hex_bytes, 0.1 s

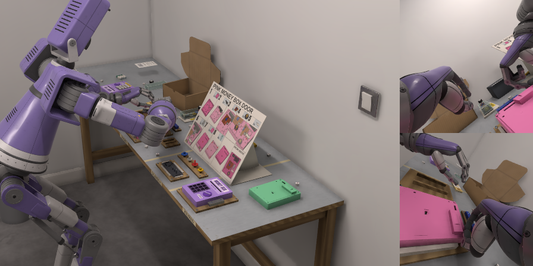R -156 1084 2303, 2 97 22, 10 -22 97, 0, tips 17 38 106, 20 52 108, 7 43 69, -10 41 62. L -237 1022 2427, 80 57 19, -56 82 -13, 11, tips 15 -34 125, 21 -60 125, 1 -61 127, -13 -60 122. Base. Camera 1122, 0 44 90, 100 0 0

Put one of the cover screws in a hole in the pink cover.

7FF7FC815800800800FFF800800800800800800800800800800800800800800800800800800E02800800800800800800800800800800800800800800800
